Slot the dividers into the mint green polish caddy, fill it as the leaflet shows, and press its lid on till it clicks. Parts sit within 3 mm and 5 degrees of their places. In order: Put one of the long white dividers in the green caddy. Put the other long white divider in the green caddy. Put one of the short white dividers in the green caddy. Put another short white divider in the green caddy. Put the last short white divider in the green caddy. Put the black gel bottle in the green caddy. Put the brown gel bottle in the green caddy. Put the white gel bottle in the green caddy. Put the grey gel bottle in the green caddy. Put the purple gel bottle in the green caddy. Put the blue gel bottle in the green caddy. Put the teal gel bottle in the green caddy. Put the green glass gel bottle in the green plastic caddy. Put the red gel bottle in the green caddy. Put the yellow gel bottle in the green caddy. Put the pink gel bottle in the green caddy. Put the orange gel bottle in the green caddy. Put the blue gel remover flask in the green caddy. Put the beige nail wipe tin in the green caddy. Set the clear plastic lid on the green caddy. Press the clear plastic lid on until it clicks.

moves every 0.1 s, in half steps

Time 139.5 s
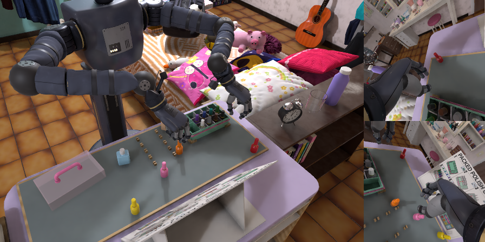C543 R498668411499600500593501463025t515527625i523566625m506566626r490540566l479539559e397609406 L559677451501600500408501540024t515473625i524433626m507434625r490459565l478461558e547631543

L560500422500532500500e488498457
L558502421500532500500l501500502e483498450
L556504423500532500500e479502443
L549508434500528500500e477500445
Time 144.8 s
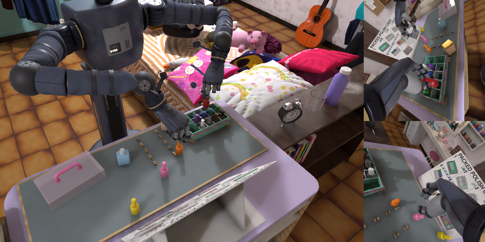C543 R498667411499600500593501463025t515527625i523566625m506566626r490540566l479539559e397609406 L529673478500600497533503594007t515465624i524443625m506443625r490458556l478458551e548632580

L500544500
L500552500
L500550500
L500540500
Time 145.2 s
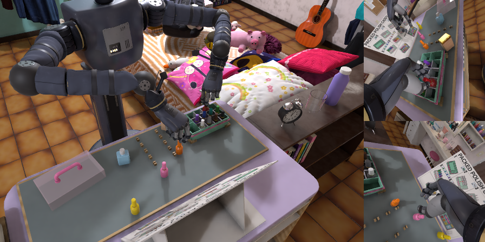C543 R498667411499600500593501463025t515527625i523566625m506566626r490540566l479539559e397609406 L529682478501600496533503594007t515465624i524443625m506443625r490458556l478458551e547636580

L500526500
L500512500
hold
hold
L500500500t500496499i499502499m500502499
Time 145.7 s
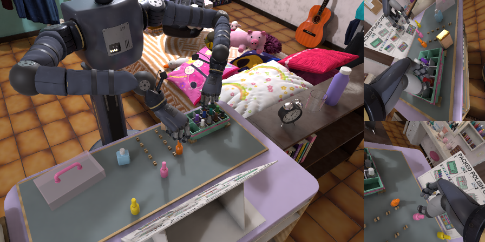C543 R498667411499600500593501463025t515527625i523566625m506566626r490540566l479539559e397609406 L529687477501600496533503594007t515465624i524443625m506443625r490458556l478458551e547637580

L500498500t500501500i500501500m500501500
Lt500502500i500498500m500499500
R498498496 Lt500503500i500497500m500497500
R483494474500496500500 Lt500503500i500496500m500496500
R466488451501492499500 L500496500t500506500i500493500m500492500r500501502l500501501
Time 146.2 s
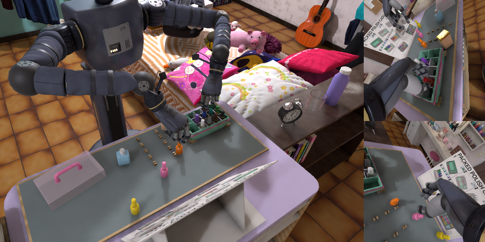C543 R497667409499600500593501464025t515527625i523566625m506566626r490540566l479539559e395609406 L529687478501600496533504594013t515468624i524440625m506440625r490458556l478458551e547637580

R454490432501490499500e446506494 L497480500r500503503l501503503
R449496425500488500500e449504497 L499460501t500503500r500501506l501502505
R449498422500486500500 L503438508500504500500
R451498423500486500500 L507424519501506501500r500500503l500500502
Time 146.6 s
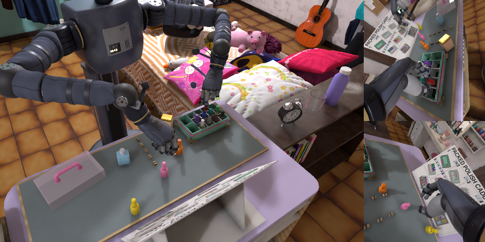C543 R487666393500600500596500472025t515527625i523566625m506566626r490540566l479539559e384611405 L529679478501600496534504594024t515472624i524434625m506434625r490460561l479461555e547634581

R449500422500488500500 L516430542503508500500r500500502l500500502
R449502422500488500500 L524446562503510500500r500500502
R449506425500488500500 L530464578501512501500r500499503l500500502
R451516426499488501500e483518501 L533480586501512501500r500500502l500500502
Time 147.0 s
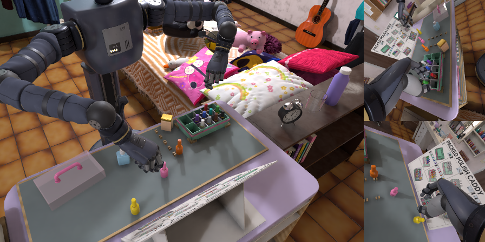C543 R476666376500600501598500481025t515527625i523566625m506566626r490540566l479539559e377616405 L534666491501600497541502591024t515473624i524434625m506434625r490460564l478461557e545629591

R455530430499486501500e496520499 L534492587503510500500r500500502
R461544438500486500500e501526499 L534498587503510500500l501500502
R472554456500490500500 L534500587504510501500
R485554475499492499500 L533504586504510501500
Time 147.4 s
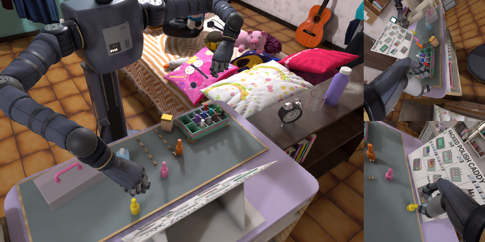C543 R467675363500600501600500490025t515527625i523566625m506566626r490540566l479539559e377621404 L541665510500600499548501588024t515473624i524434625m506434625r490460566l479461560e538625607

R494534492 L530510581503510500500
R499512499499498501500 L526512569503510500500
L515508540
hold
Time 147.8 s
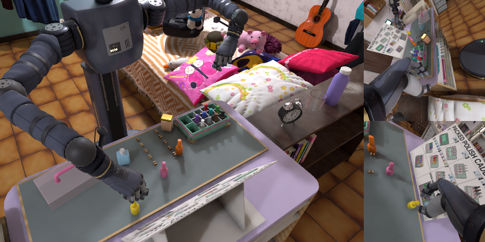C543 R466679362500600500600500493025t515527625i523566625m506566626r490540566l479539559e377624404 L547667524500600500553500585024t515473624i524434625m506434625r490460566l479461560e532622615

R500500500
L500500497
hold
hold
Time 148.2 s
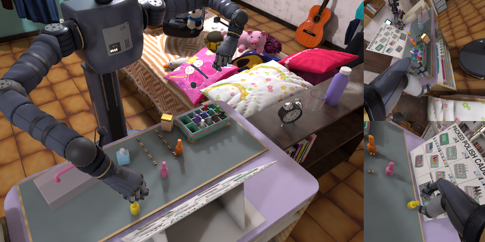C543 R466679362500600500600500493025t515527625i523566625m506566626r490540566l479539559e377623404 L547667524500600500553500585024t515473624i524434625m506434625r490460566l479461560e532622615

hold
L500500500
R500514500t500506500i500495500m500494500
R503538500
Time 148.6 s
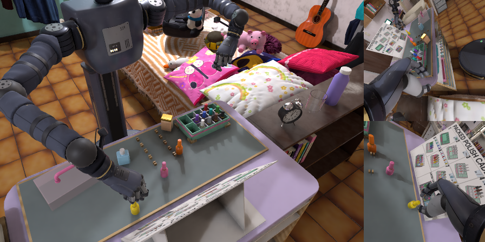C543 R467682362499600500600501493020t515529625i523564626m506564626r490540566l479539559e377624404 L547667524500600500553500585024t515473624i524434625m506434625r490460566l479461560e532622615

R503548500t500506500i500495500m500494500
R503536500t500506500i500495500m500494500
R500520500t500505500i500495500m500494500
Rt500506500i500494500m500494500
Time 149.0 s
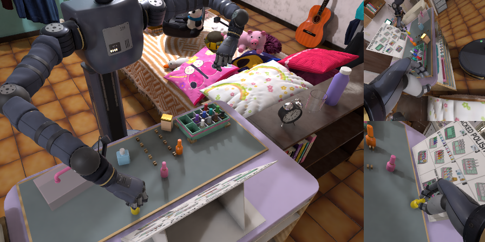C543 R467688362500600500600500493008t515534625i524558626m506557626r490540566l479539559e378628404 L547667524500600500553500585024t515473624i524434625m506434625r490460566l479461560e532622615

Rt500503499i500499500m500498499
Rt500508497i500498499m500498498r500500499l500500499
Rt501512496i499497498m500496497r500500497l500500497
Rt501510496i499496498
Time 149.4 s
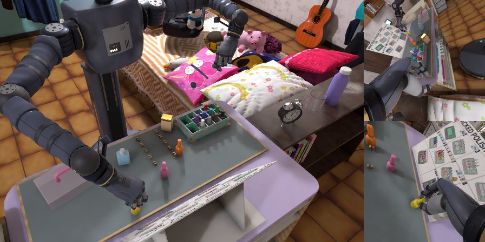C543 R467688362499600500600501493007t515536625i524558626m506557626r490540564l479539558e378628404 L547667524500600500553500585024t515473624i524434625m506434625r490460566l479461560e532622615

Rt501510497i499495498m500494498r500500497
Rr500500497l501501498
R500492500r500500497l501501498
R500478500
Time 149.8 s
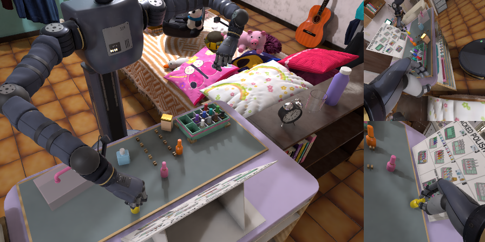C543 R467687362499600500600501493006t516536624i524558625m506556626r490540561l479540555e378627404 L547667524500600500553500585024t515473624i524434625m506434625r490460566l479461560e532622615

R502456504r500500497l500500498e496476499
R505434510e493466499
R511424526e487466502
R521426551r500501498l500501498e492466500
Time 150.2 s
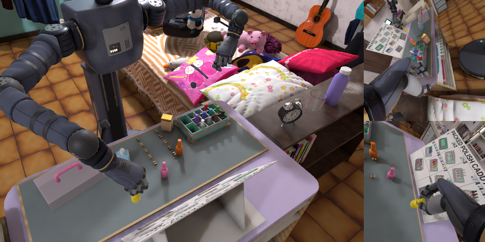C543 R468675364500600500600500492006t516536625i524558625m506556626r491540559l479540553e377622404 L547667524500600500553500585024t515473624i524434625m506434625r490460566l479461560e532622615

R531438571501500499500e490468502
R537458582e499472501
R539476589500500500500r499501499l500501499
R542484594
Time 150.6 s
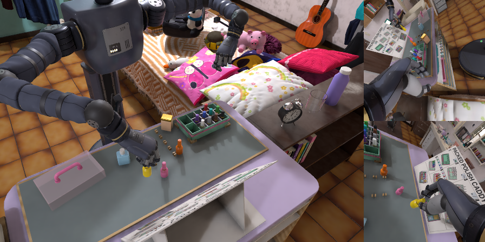C543 R476665382500600500600500492006t516536624i524558625m506556626r490541557l479541551e376615405 L547667524500600500553500585024t515473624i524434625m506434625r490460566l479461560e532622615

R542492594
R542496594501500499500r500502499e524480500
R542500594
R543500595
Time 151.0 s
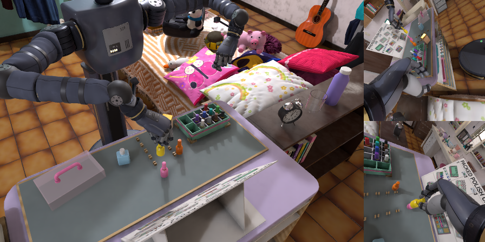C543 R486665405501600500600499492006t516536624i524558625m506556626r490543556l478542551e381611405 L547667524500600500553500585024t515473624i524434625m506434625r490460566l479461560e532622615

R542500594
R542498594
R542498594e557482506
R542500594500500497500e560482508
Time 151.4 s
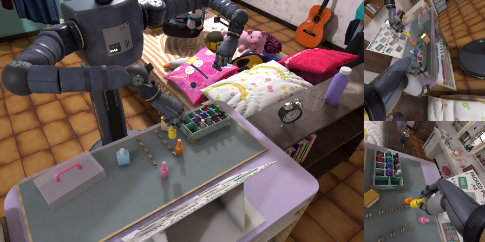C543 R496664426501600500600499492006t516536624i524558625m506556626r490543556l478542551e392608405 L547667524500600500553500585024t515473624i524434625m506434625r490460566l479461560e532622615

R540500596e563486511
R540500596e572488516
R542500594e576490520
R542502594e578492524
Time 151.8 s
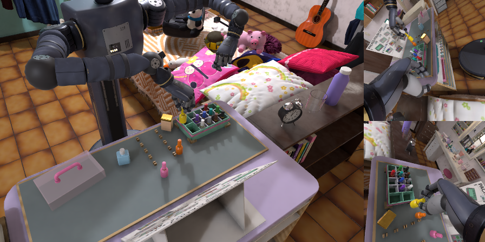C543 R505665446502600500600499492006t516536624i524558625m506556626r490543556l478542551e407606409 L547667524500600500553499585024t515473624i524434625m506434625r490460566l479461560e532622615

R540506593e578492530
R540512593
R534522579
R524532557
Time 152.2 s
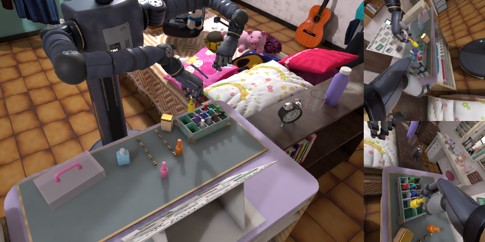C543 R513668465501600500600499493006t516536624i524558625m506556626r490543556l478542551e424606415 L547667524500600500553500585024t515473624i524434625m506434625r490460566l479461560e532622615

R513530530
R505514510500500497500
hold
hold
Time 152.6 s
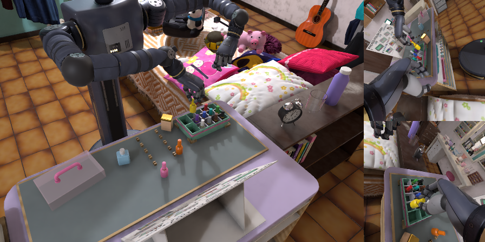C543 R514671467503600500600497492006t516536624i524558625m506556626r490543556l478542551e428608417 L547667524500600500553500585024t515473624i524434625m506434625r490460566l479461560e532622615

hold
hold
R497508500497500500500
R494518500
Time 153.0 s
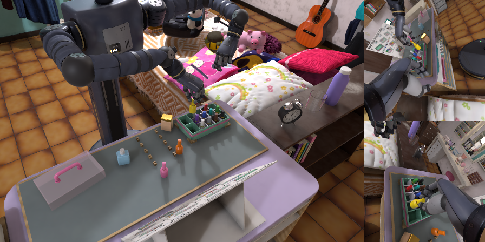C543 R514673467502600499600498492006t516536624i524558625m506556626r490543556l478542551e428608417 L547667524500600500553500585024t515473624i524434625m506434625r490460566l479461560e532622615

R494532500499500499500
R499544499
R500552500e506526500
R500550500
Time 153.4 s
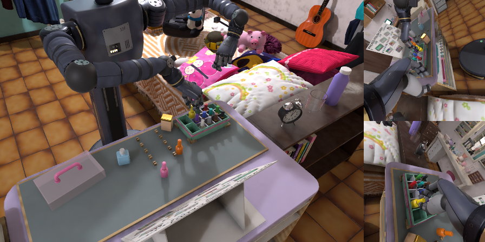C543 R513682467503600498600497492006t516536624i524558625m506556626r490543556l478542551e429614417 L547667524500600500553500585024t515473624i524434625m506434625r490460566l479461560e532623615

R500540500
R500526500
hold
R499502499
R499502499
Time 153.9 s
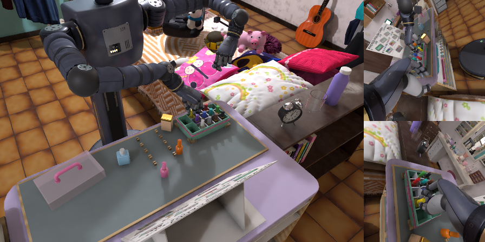C543 R513687467503600498600497492006t516536624i524558625m506556626r490543556l478542551e429618417 L547667524500600500553500585024t515473624i524434625m506434625r490460566l479461560e532623615

hold
Rt501507498i499496499m500496498
Rt500502499i500499499m500499499
R500498500t500499500i500501500m500501500
Rt500498500i500502500m500502500
